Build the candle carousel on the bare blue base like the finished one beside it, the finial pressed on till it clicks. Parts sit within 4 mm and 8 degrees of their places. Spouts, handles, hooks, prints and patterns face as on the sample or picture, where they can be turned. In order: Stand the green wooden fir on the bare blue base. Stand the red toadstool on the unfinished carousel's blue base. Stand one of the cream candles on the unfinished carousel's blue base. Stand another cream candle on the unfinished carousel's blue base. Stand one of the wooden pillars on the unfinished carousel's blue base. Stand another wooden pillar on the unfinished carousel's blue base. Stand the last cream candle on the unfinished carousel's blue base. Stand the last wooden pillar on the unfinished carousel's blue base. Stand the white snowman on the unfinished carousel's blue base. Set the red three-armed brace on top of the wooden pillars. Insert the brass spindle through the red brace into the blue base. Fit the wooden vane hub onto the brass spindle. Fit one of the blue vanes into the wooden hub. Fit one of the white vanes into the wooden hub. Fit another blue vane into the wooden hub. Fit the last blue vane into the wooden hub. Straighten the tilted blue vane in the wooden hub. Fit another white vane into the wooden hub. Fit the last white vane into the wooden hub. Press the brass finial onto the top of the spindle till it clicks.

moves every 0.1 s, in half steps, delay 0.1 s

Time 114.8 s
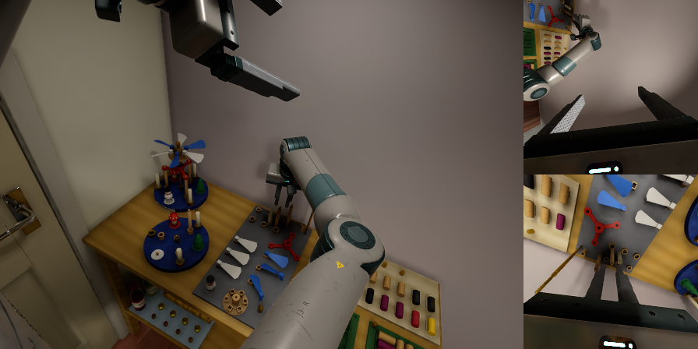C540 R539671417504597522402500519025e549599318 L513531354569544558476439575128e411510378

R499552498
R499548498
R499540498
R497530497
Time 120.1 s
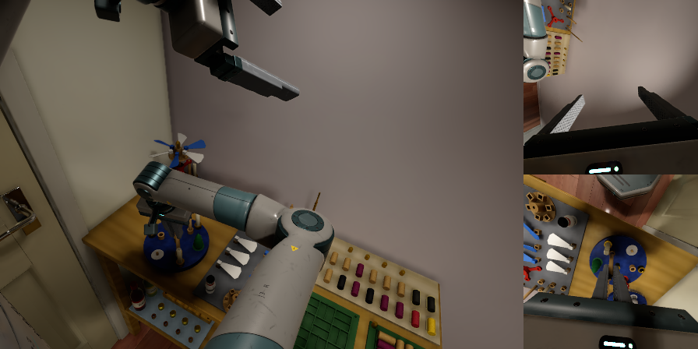C540 R459674379505597523402501519011e532604327 L513531354569544558476439575128e411510378

R500512497
R500512497
R500514497
R500514497
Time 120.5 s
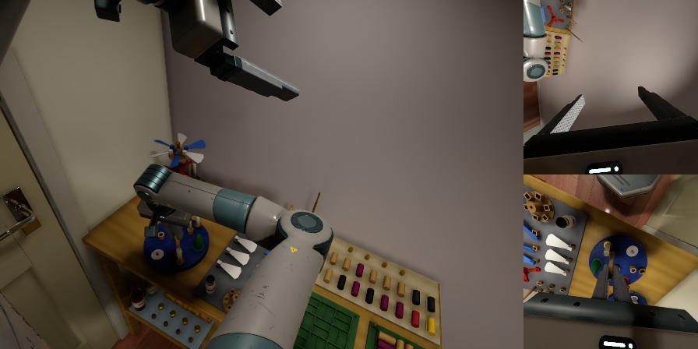C540 R459676379505597524402501519011e532606327 L513531354569544558476439575128e411510378

R500516497
R500518497
R500520497
R500520497
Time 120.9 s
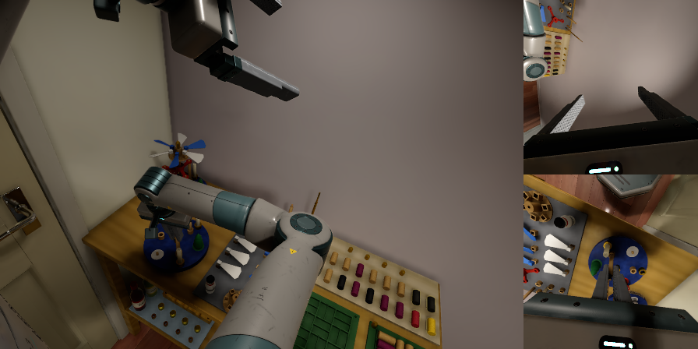C540 R459678379505597524402500519011e532606327 L513531354569544558476439575128e411510378

R500522497
R500524497
R500524497
R500524497
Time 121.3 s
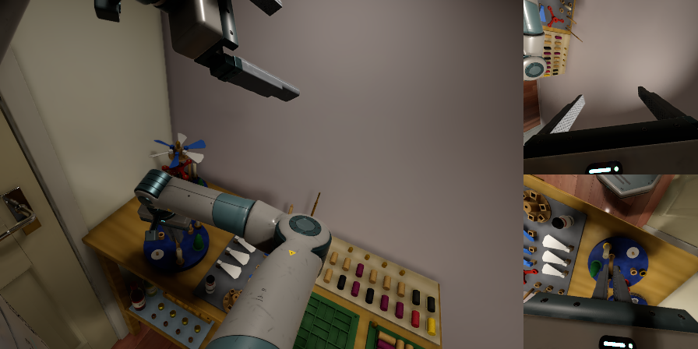C540 R459680379505597524402500519011e532608327 L513531354569544558476439575128e411511378

R500524497
R500498500500500500500
R500498497
hold
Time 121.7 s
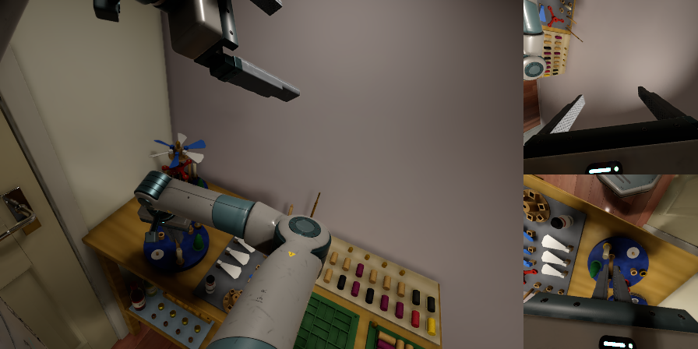C540 R459680379505597525402500519011e532608327 L513531354569544558476439575128e411511378

hold
hold
R500498497500500500500
R500498497500500500516
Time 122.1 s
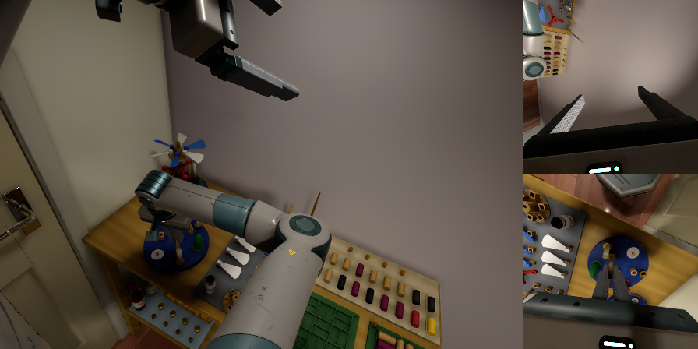C540 R459680380505597524402500519011e532608327 L513531355569544558476439575128e411510378

hold
hold
hold
hold
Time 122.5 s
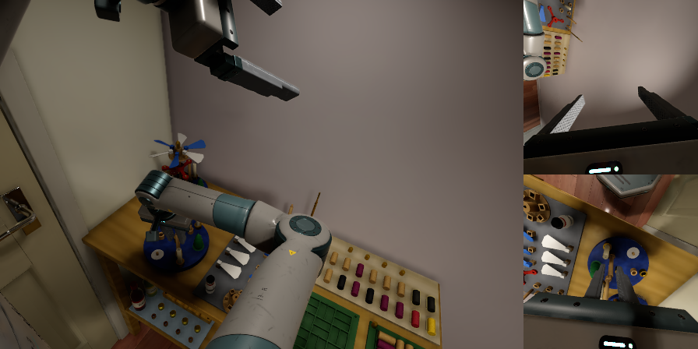C540 R459680379505597524402500519027e532608327 L513531354569544558476439575128e411510378

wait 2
R500486497
R500470497
R500442497
R502418499
R515414506
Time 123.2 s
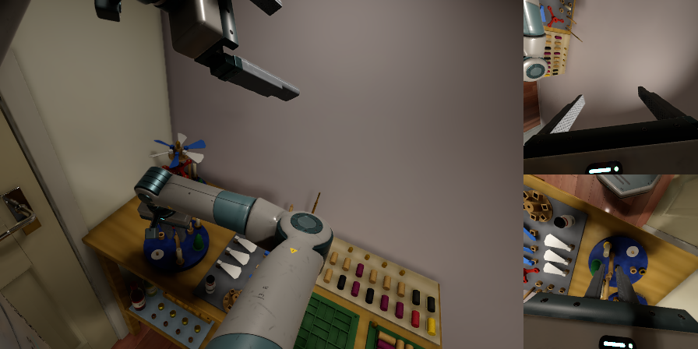C540 R459676380505597524402500519027e532605327 L513531354569544558476439575128e411510378

R534424516498502501500
R566454534498506501500
R597480550498510501500
R617500562500512500500
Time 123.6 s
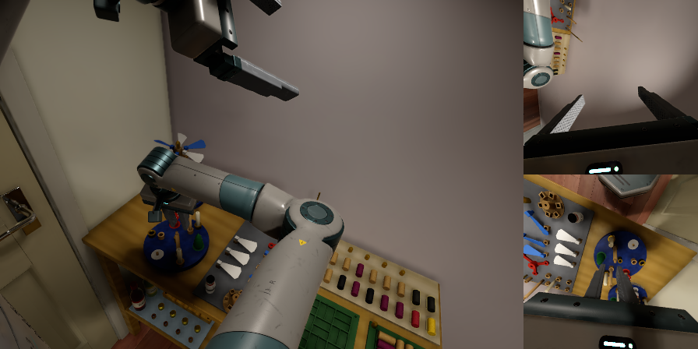C540 R463665382505597523402500520027e535598327 L512531354569544558476439575128e411510378

R629510568500514500500
R631516569500514500500e540512473
R632518571502514499500e534514475
R632518571502514499500
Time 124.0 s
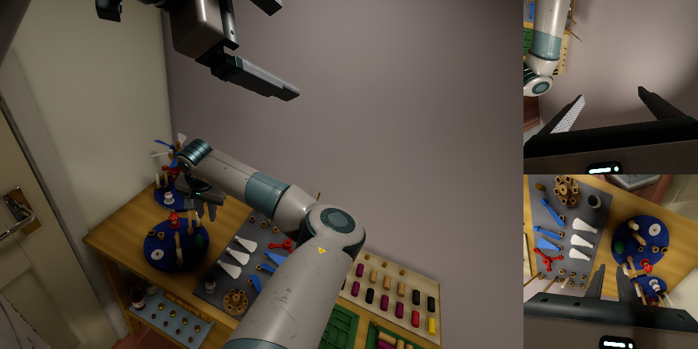C540 R482666393506597522404500526027e543597322 L513531354569544558476439575128e411510378

R635518571502514499500
R635518571502514499500
R633518570502514499500
R632518571502514499500
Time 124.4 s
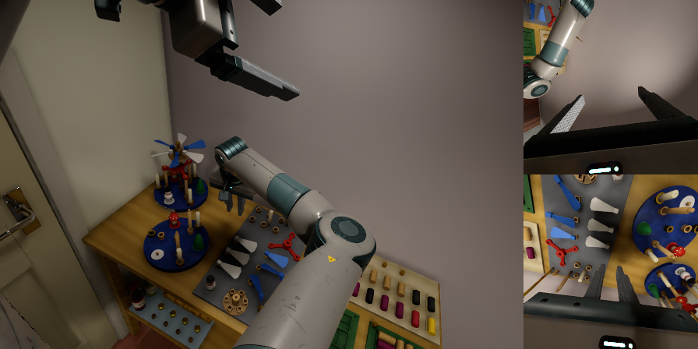C540 R503669404508597521406500534027e546598320 L513531354569544558476439575128e411510378

R631520569502514499500
R617528562502512499500
R598538552502510499500
R567544536
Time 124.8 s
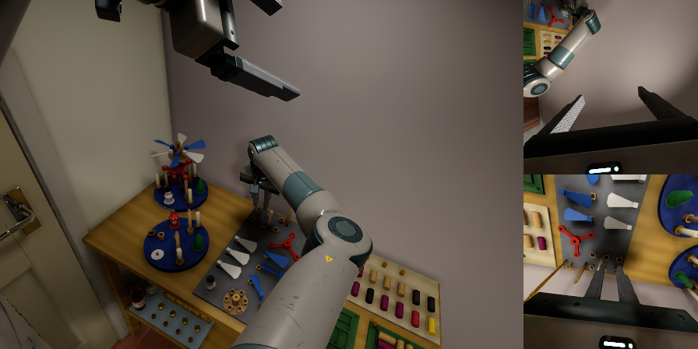C540 R524672415509597521409500540027e544599321 L513531354569544558476439575128e411510378

R539544520502504499500
R519532508
hold
R500506500
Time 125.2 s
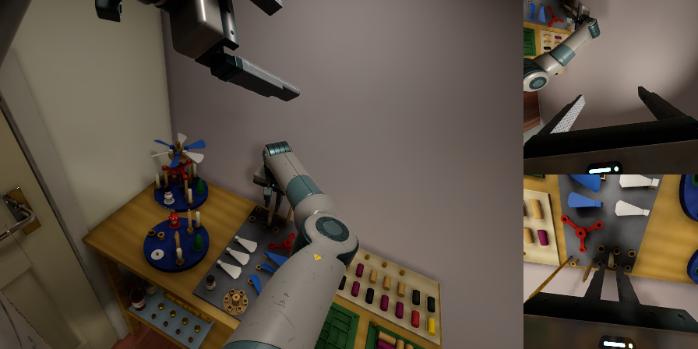C540 R533679420510597520410500543027e540603323 L513531354569544558476439575128e411510378

hold
hold
hold
R499506498
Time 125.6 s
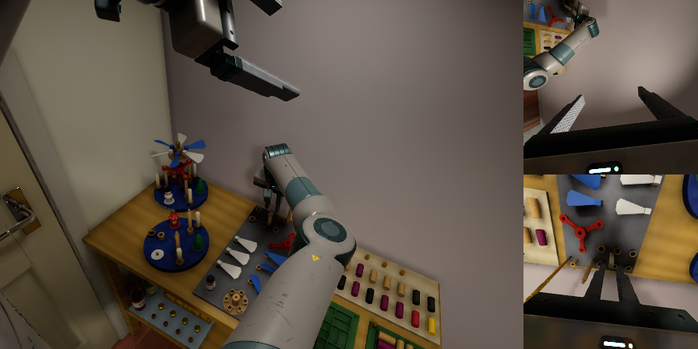C540 R533680421510597521410500543027e540603323 L513531354569544558476439575128e411510378

R497512497
R497524497
R499532498503500500500
R499536498
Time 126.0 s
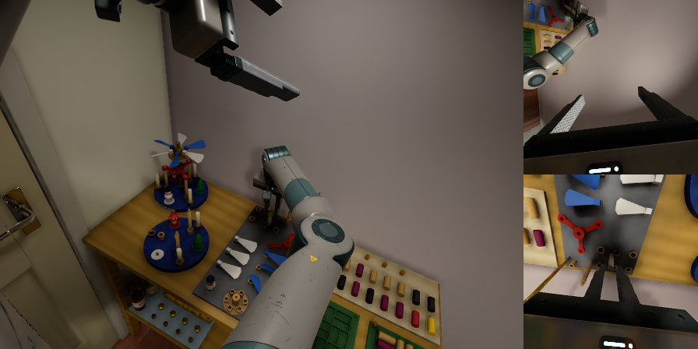C540 R533683421510597521410500543027e540604323 L513531354569544558476439575128e411510378

R500536497
R499528496
R500520497
hold
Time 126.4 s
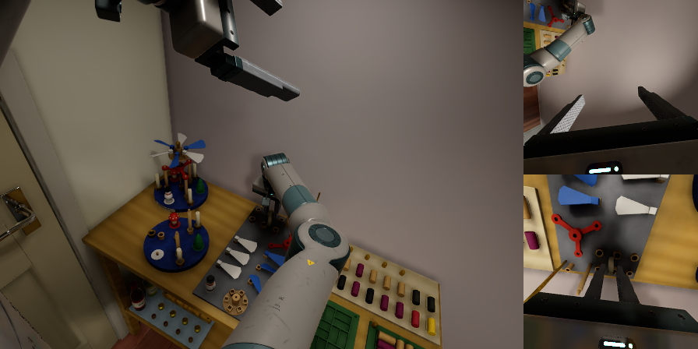C540 R533688421510597522410500543027e539608323 L513531354569544558476439575128e411510378

R500506497
hold
hold
hold
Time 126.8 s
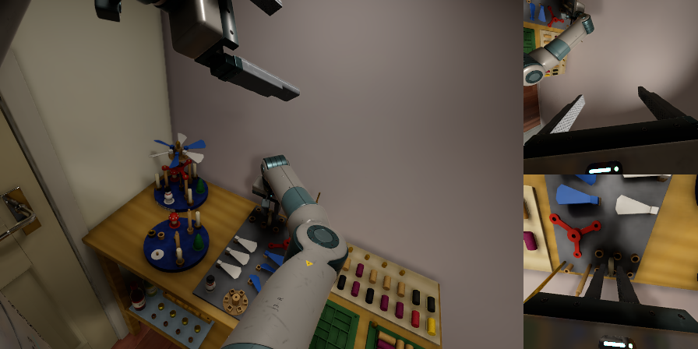C540 R533690421510597522410500543027e538609323 L513531354569544558476439575128e411510378

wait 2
R499496496500500500473
R500496497
hold
R500496497
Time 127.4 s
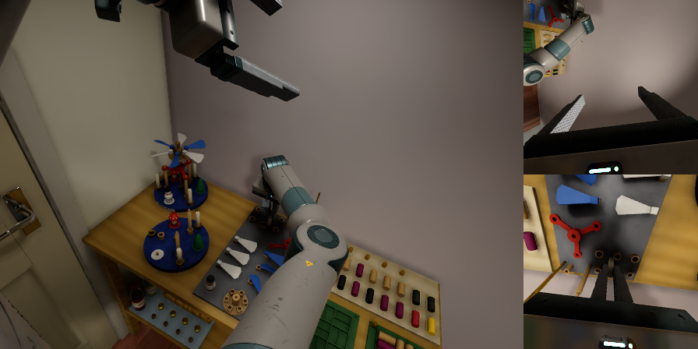C540 R533690421510597522410500543013e538609323 L513531354569544558476439575128e411510378

R500486497
R499476496
R500466497
R497458497
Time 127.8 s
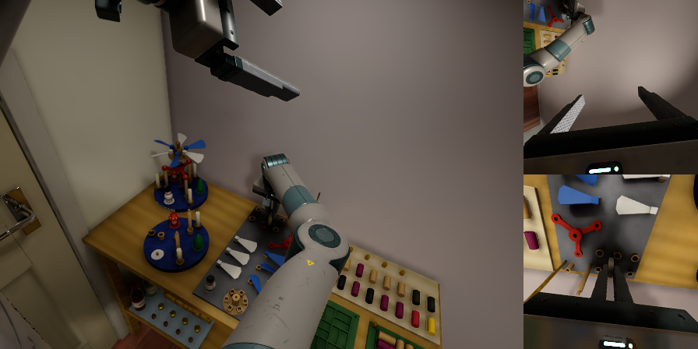C540 R533688421510597522410500543013e539608323 L513531354569544558476439575128e411510378

R486444496
R471430490
R441424484500496500500
R412422476500494500500
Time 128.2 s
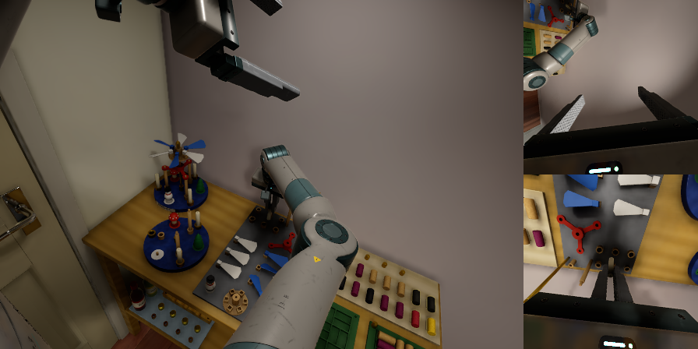C540 R530679420510597522410500543013e541604322 L513531354569544558476439575128e411510378

R385430469498492501500e495474507
R371440465498492501500
R363448464498490501500
R360452464500490500500
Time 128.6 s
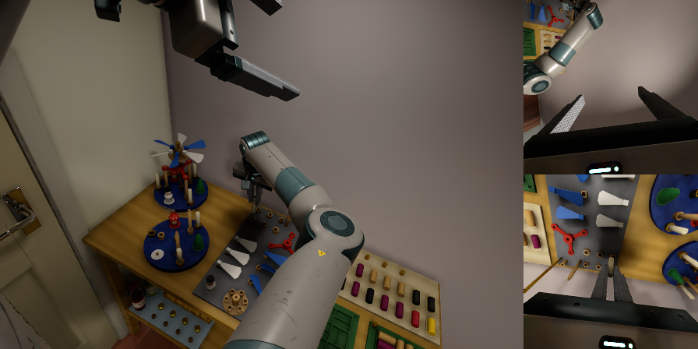C540 R513669416509597522408499539013e542598323 L513531354569544558476439575128e411510378

R360452464500490500500
R360452464500490500500
R359454462498490501500
R359454462498492501500
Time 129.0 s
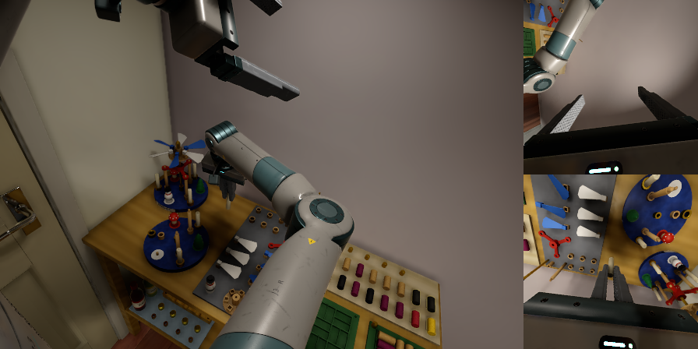C540 R491662411508597523406500534013e537595326 L513531354569544558476439575128e411510378

R360452464498492501500
R360452464500492500500
R359454462500490500500
R361460461500490500500
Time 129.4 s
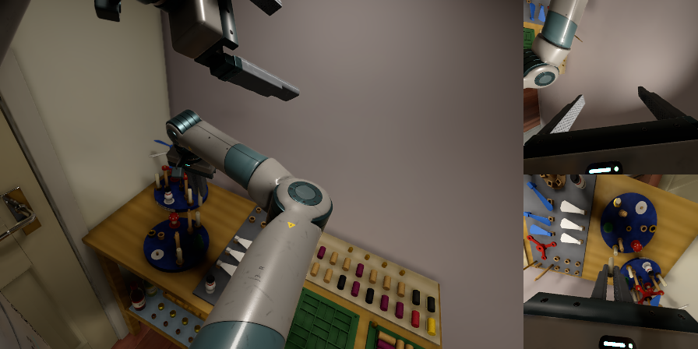C540 R469655406507597523405500530013e528590331 L513531354569544558476439575128e411510378

R365474463500490500500e420494528
R369494465500492500500
R382526469500492500500
R398558472500492500500
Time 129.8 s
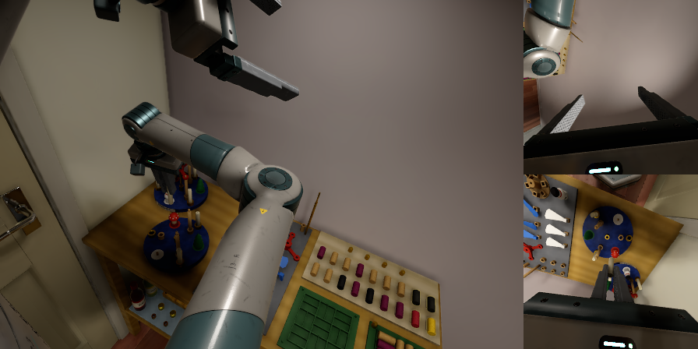C540 R448651400506597523403500525013e515588336 L512531354569544558476439575128e411510378

R420590477500492503500
R441610481501492502500
R462618487501492502500
R477612490
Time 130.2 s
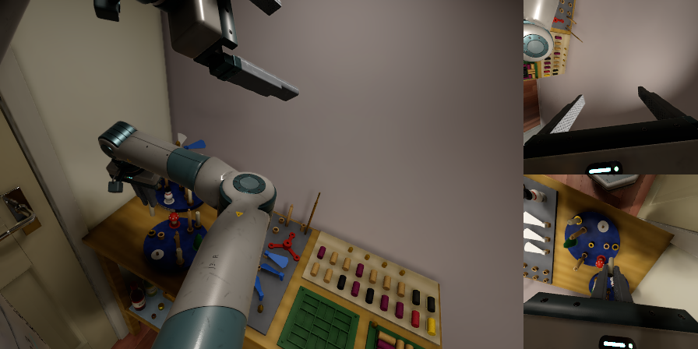C540 R435665397505597523402500521013e505595338 L512531355569544558476439575128e411510378

R488592494500496500500
R493568495
R496542495500498500500
R500520497
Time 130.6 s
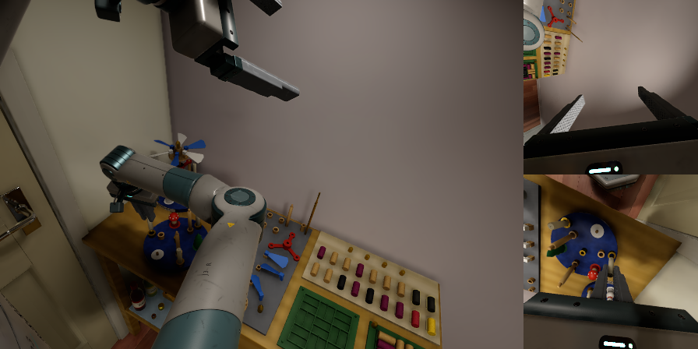C540 R433680397505597523402500519013e502604337 L513531354569544558476439575128e411510378

Re500516497
hold
hold
hold
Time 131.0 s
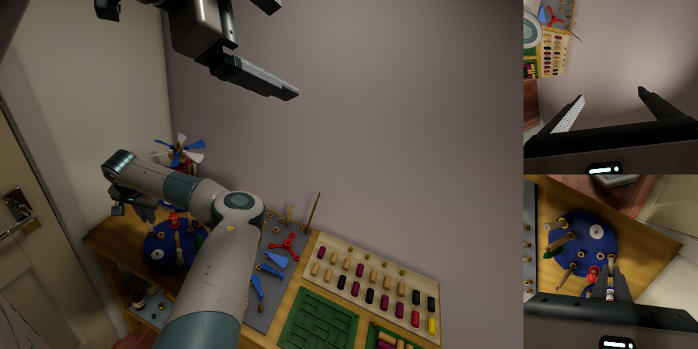C540 R433682397504597523402500519013e502606337 L513531354569544558476439575128e411510378

hold
R500500497
R500504497
R500508497
R502510496
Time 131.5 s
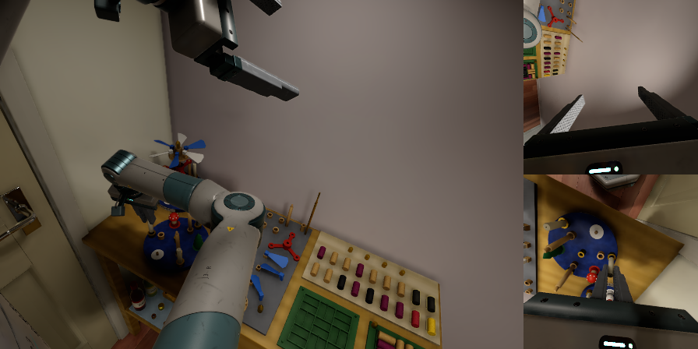C540 R433682397504597523402500519013e502607337 L513531354569544558476439575128e411510378

R499510496
R499510496
R500510497
R500512497
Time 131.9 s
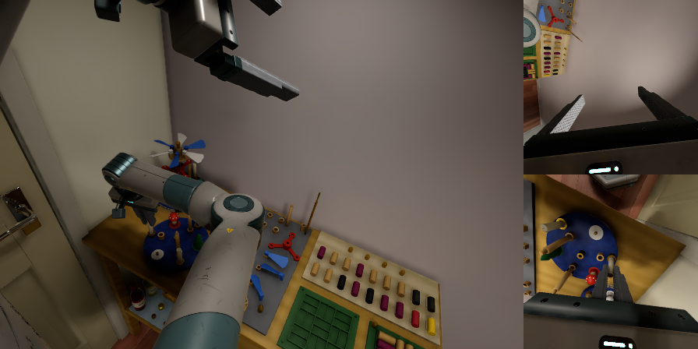C540 R433684397504597523402500519013e502608337 L513531354569544558476439575128e411510378

R500512497
R502514496
R502514496
R502516496
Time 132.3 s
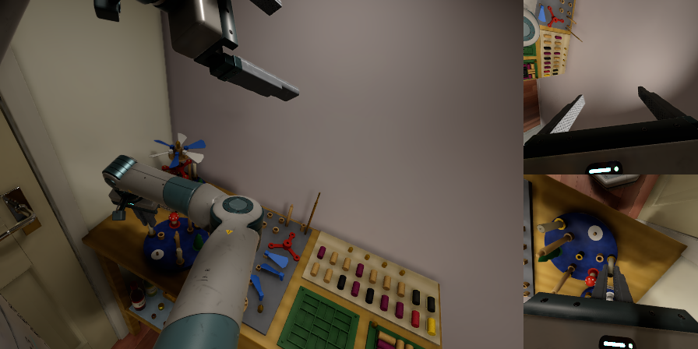C540 R433686397504597524402500519013e502609336 L513531354569544558476439575128e411510378

R500516497
R500518497
R500518497
R502518496
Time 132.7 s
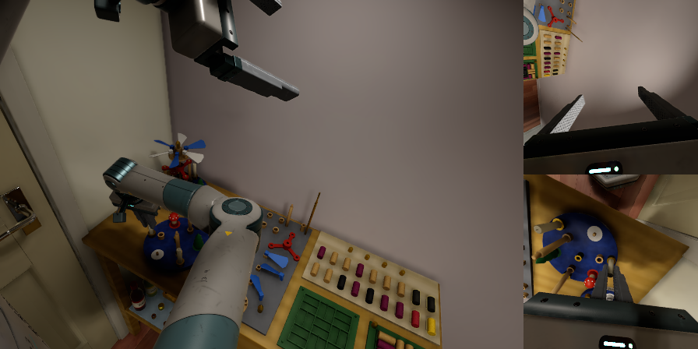C540 R433687397504597524402500519013e501610336 L513531354569544558476439575128e411510378

R502520496
R502498499500500500500
R502498499498500501500
hold
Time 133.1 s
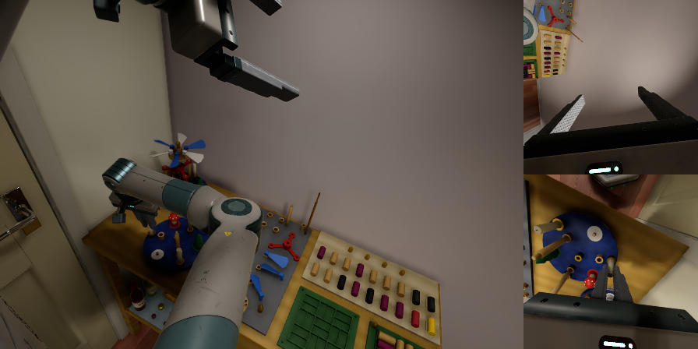C540 R433687397504597524402500519013e501610336 L513531354569544558476439575128e411510378

hold
hold
hold
R500498497500500500512
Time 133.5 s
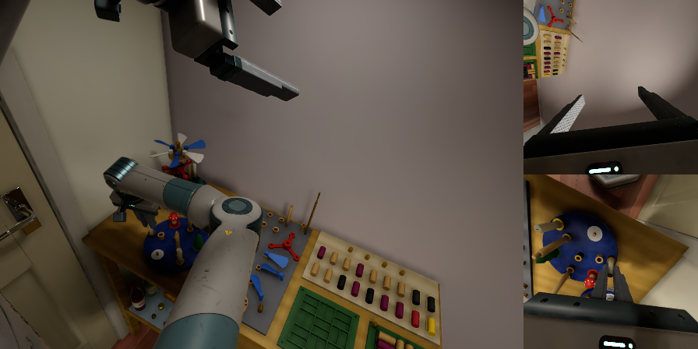C540 R433687397504597523402500519013e501609336 L513531354569544558476439575128e411510378

hold
hold
R500498497
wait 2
R500496497
R500486497
